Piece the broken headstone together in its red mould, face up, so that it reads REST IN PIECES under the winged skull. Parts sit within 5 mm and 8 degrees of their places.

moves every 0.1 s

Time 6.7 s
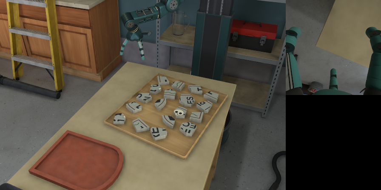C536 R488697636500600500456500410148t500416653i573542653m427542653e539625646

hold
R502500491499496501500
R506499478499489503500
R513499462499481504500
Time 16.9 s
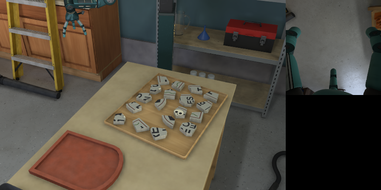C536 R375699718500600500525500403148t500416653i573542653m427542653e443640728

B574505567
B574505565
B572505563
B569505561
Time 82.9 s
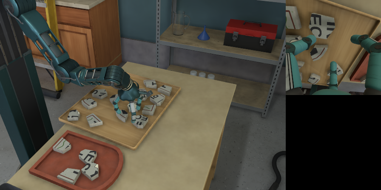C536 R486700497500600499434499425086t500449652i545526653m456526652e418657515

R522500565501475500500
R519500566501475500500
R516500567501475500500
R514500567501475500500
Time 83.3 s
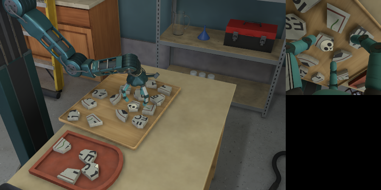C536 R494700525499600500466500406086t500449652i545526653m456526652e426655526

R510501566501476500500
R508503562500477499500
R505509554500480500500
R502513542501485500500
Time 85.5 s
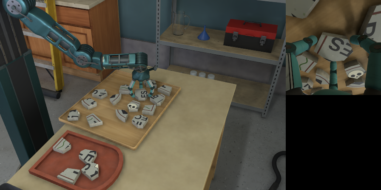C536 R497715555500600500504500400080t500452653i542524653m458524652e432652540

Rt500505500i496497500m504498500
Rt500505500i496497500m504498500
Rt500501500i499499500m501499500
Rt500505499i494496499m506496499
Rt500509498i488493497m512493497
Rt500512497i485491496m515491496
hold
R500491500500499500500t500511498i486492497m514492497
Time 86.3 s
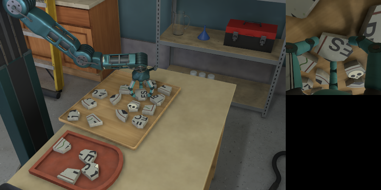C536 R497715555500600500504500400073t500456652i539523652m461522652e432652540

R500474499
R500465486500493500500
R498466463500482499500
R505474446499477495500
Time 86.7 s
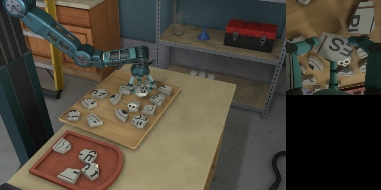C536 R497702545502600500520500402073t500456652i539523652m461522652e434650537

R519482440497480489500
R527488438494482485500
R526491437491481483500
R520492436488479484500
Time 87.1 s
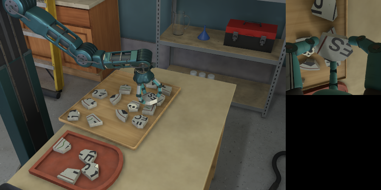C536 R508697519524597495545484412073t500456652i539523652m461522652e438643526

R513492434484476486500
R505493432481473490500
R498495431479469493500
R489497433478466498500
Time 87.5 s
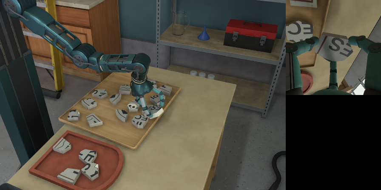C536 R509695490541590484571457445073t500456652i539523652m461522652e438639517

R479498435477464504500
R468499440479464509500
R459501447483466514500
R450503453487468518500
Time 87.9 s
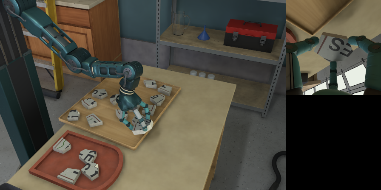C536 R495695466538591481592461499073t500456652i539523652m461522652e433641510

R445504459490471520500
R441506466494475520500
R438507472498478520500
R435507478503481519500
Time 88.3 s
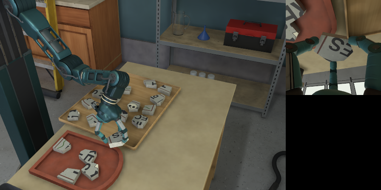C536 R469697452517597486593489534073t500456652i539523652m461522652e425647506

R433507484506483517500
R433507486508482514500
R435506484508479510500
R438504478506475506500
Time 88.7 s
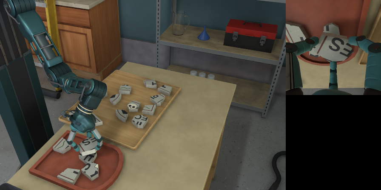C536 R442700445502600499581499558073t500456652i539523652m461522652e412655503

R441503471502470503500
R447504469500469501500
R453506472499472501500
R464511479499478501500
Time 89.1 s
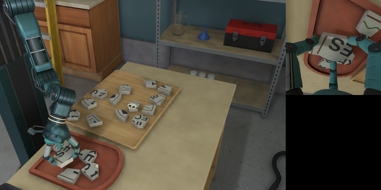C536 R420702433500600501551499586073t500456652i539523652m461522652e398661503

R477516488499486500500
R488515495500492500500
R496508498
hold
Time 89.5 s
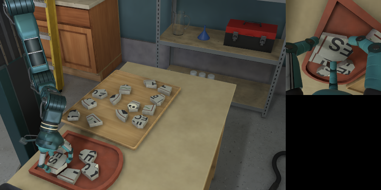C536 R415707431500600501542499591073t500456652i539523652m461522652e393663504

hold
hold
R500501501499501500500
R500503501
R500504501
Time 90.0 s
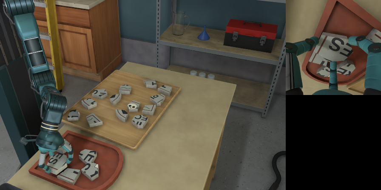C536 R415708431500600500543500591073t500456652i539523652m461522652e393664505

R500505500
R500506500
R500507500
R500509500
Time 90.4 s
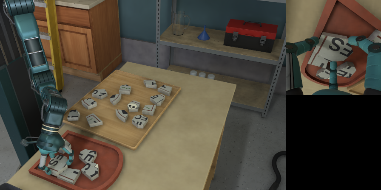C536 R415711431500600500543500591073t500456652i539523652m461522652e393664505

R500510499
R500509499
R500506500
hold
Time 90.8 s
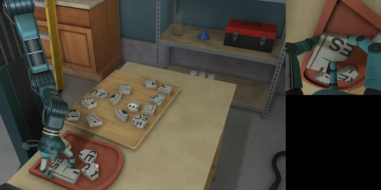C536 R415714431500600500543500591073t500456652i539523652m461522652e393664505

hold
R500500500t500508498i490494498m510493498
Rt500503500i496498500m504498500
R500499500t500499500i501500500m499500500
R500496500t500499500i501501500m499501500
R502482502500499500500t500498500i501501500m499501500
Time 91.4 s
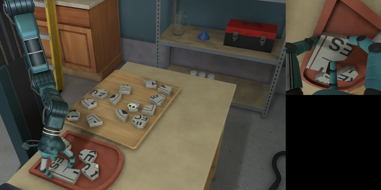C536 R415714431500600500543500591077t500454652i541524652m460523652e393664505

R507469507500497500500t500498500i502501500m498501500
R522467521500491500500t500495500i504502500m496502500
R536474535500484500500i503502500
R544485546500479500500
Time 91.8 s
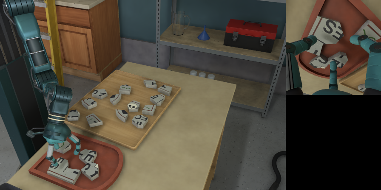C536 R424702439500600499531501595084t500450652i544525652m457525652e395665509

R545494552500477500500
R543499555501476500500
R540500558501476500500
R536500559501476500500
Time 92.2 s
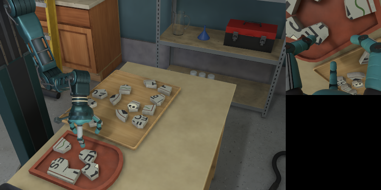C536 R442700462500600499497501600085t500449652i544525652m456525652e397669521

R534500561501475500500
R531501563501474500500
R527501564501473500500
R523500565501473500500
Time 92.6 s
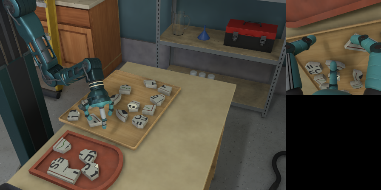C536 R455700488499600499460501592085t500449652i544525652m456525652e395672531

R520500567501473499500
R516501568501472499500
R512501568501472500500
R508501568501472500500
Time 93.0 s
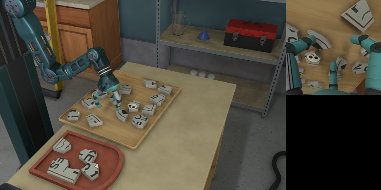C536 R462700516500600499427501569085t500449652i544525652m456525652e392673540

R505503566501473500500
R502508558501476500500
R499513548501479500500
R498516531501486500500
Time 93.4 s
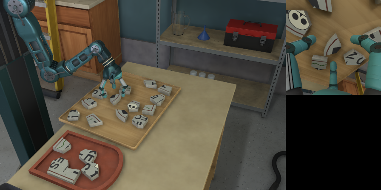C536 R463703541500600499408500539085t500449652i544525652m456525652e387674544

R499516517501492500500
R500511507
R500504502
hold
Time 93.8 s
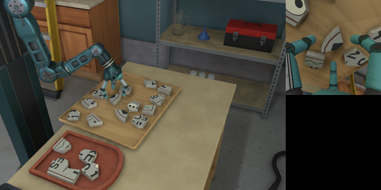C536 R463708545500600499405500532085t500449652i544525652m456525652e385675545

hold
R500506500t500503500i498499500m502499500
R499511499t500509500i493496500m507496500
R499514499501500500500t500512500i490494500m510494500
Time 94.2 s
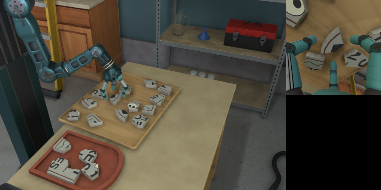C536 R462710545500600499405500533080t500452652i542524652m458524652e384675544

R500513500t500501500i499499500m501499500
R500511500t500504499i494496499m506496499
R500508500t500502500i498499500m502499500
Rt500504500i496498500m504498500
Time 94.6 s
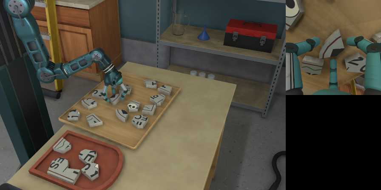C536 R462715545500600500405500533065t500459652i535520652m465520652e383675544

Rt500501500
Rt500505499i493496498m508496498
Rt500501500i499499500m501499500
Rt500505499i495497499m505497499
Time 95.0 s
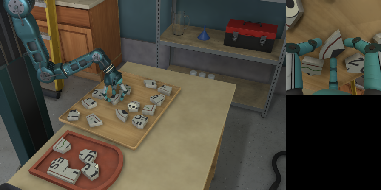C536 R462715545500600500405500533055t500463652i531518651m469518651e383675544

Rt500502501i498499501m502499501
Rt500503501
Rt500503501i498499501m502499501
Rt500505500i497498500m503498500
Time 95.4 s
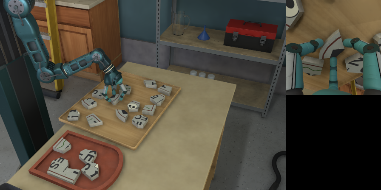C536 R462715545500600500405500533050t500466653i529517652m471517652e383675544

Rt500505500i496498500m504498500
Rt500502500i499499500m504498500
Rt500503499i496498499m504498499
Rt500507498i491495497m509495497
Rt500511496i486492494m513492494
R500498500t500511496
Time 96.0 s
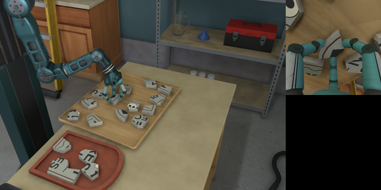C536 R462715545500600500405500533045t500469653i527515652m474515652e383675544

R500484499500501500500
R501469497500505500500
R503468489500521500500
R504476480500537500500
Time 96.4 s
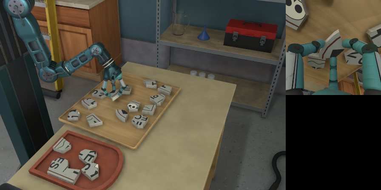C536 R463705543500600500410500544044t500469652i527515652m474515652e387674545

R506484474500546500500
R506490472500549500500
R506495471499551501500
R508497471499550500500
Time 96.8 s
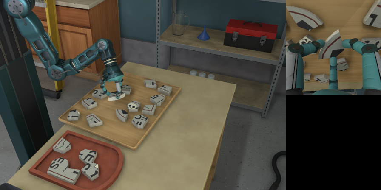C536 R465701532501600501460500592044t500469652i527515652m474515652e398672544

R516496466499547496500
R525495460498545492500
R533494453497543487500
R537493449497541484500
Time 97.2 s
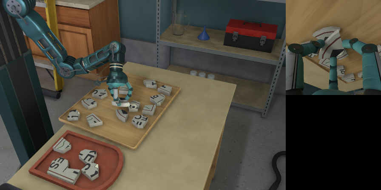C536 R475699516511599496525502597044t500469652i527515652m474515652e412666540

R538493446499540481500
R538492445502541479500
R534492448506542478500
R531492452509542477500
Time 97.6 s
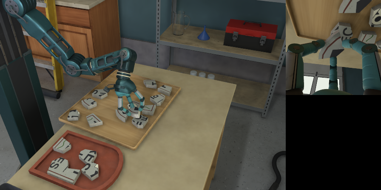C536 R491696493532593486574485566044t500469652i527515652m474515652e424657529

R525494459512543477500
R521495465514543478500
R514496472517543480500
R509496476518544483500
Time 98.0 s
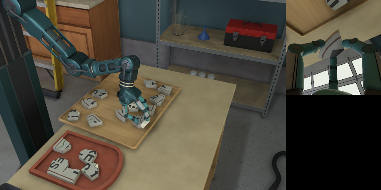C536 R501694477549584477587451507044t500469652i527515652m474515652e429650518

R503498479520544487500
R498500481522544490500
R490502483523544494500
R484503484523544497500
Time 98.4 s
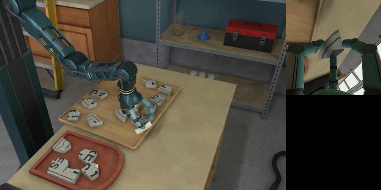C536 R500694469545585472562448441044t500469652i527515652m474515652e429645509

R477504485524544501500
R471506487524543505500
R464508489524542509500t500511496i488492495
R458509490523543512500
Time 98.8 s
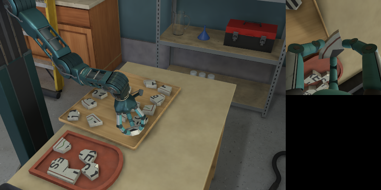C536 R488696464524595481513478403044t500469652i527515652m474515652e425642500

R455510490521543514500i488492495m512492495
R458509488518543514500i488492495
R473506481512545508500i488492495
R488503472505548503500i488492495m512492495
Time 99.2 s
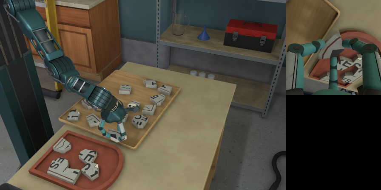C536 R471700458501600500453500412044t500469652i527515652m474515652e418642492

R496503468501549500500i488492495m512492495
R498504469499547500500i488492495m512492495
R498506472499542500500i488492495m512492495
R498508476499535500500i488492495m512492495
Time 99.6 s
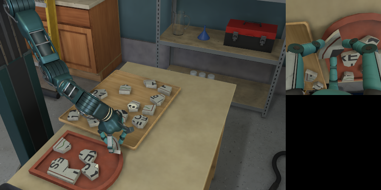C536 R470702446500600501408500460044t500469652i527515652m474515652e413644491

R498512483499525500500i488492495m512492495
R499514489499516500500i488492495m512492495
R500510494499508500500i488492495m512492495
Ri488491495m512492495
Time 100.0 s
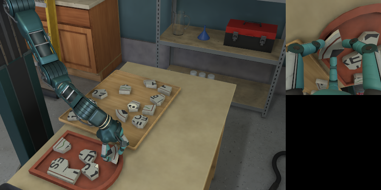C536 R469707440500600500401500486044t500469652i527515652m474515652e412645491

Ri488491495m512492495
Ri488491496m512492495
R500500501i488491496m512492495
R499502501500500499500i488491495m512492495
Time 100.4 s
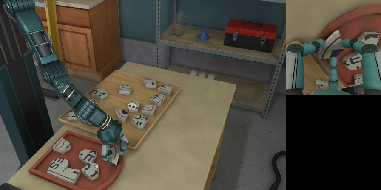C536 R469707440500600500401500486044t500469652i527515652m474515652e412645491

R498503500500499498500i488491495m512492495
R498505500i488491495m512492495
R499505500i488491495m512492495
R500507500i488491495m512492495
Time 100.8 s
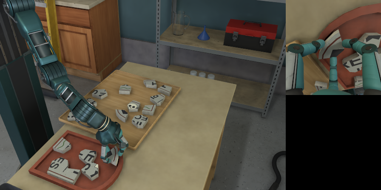C536 R469709440502600500401502485044t500469652i527515652m474515652e411646491

R500508500i488491495m512492495
R500510500i488491495m512492495
R500510500500501500500i488491495m512492495
R501508500i488491495m512492495
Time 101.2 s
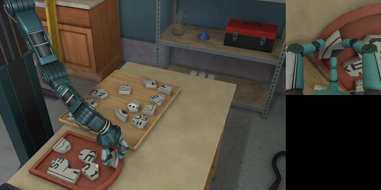C536 R469713440502600500401502486044t500469652i527515652m474515652e411645490

R501506500i488491495m512492495
Ri488491495m512492495
R500500500i488491495m512492495
Ri489491495m512492495
Ri489491495m512492495
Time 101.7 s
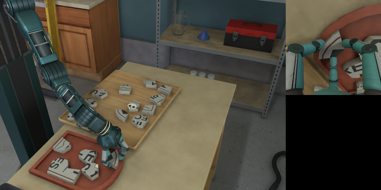C536 R469714440502600500401502486044t500469652i527515652m474515652e412645490

Rt500508497i491493497m509494497
Rt500503499i497498499m503498499
R500499500t500499500i501500500m499500500
Rt500499500i501501500m499501500
R500496501t500498500i501501500m499501500
R499482504500499500500t500498500i502501500m498501500
R497469510500498500500t500495500i505503500m495503500
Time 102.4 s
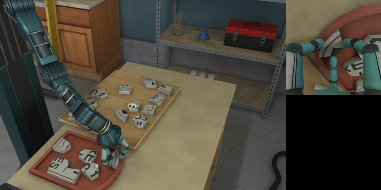C536 R469711441502600500401502486049t500466652i529517652m472516652e411646491

R491468527500496501500t500490500i509505500m490506500
R486475543500493501500t500491500i508505500
R481485557501490501500t500494500
R478493564501489502500m497502500
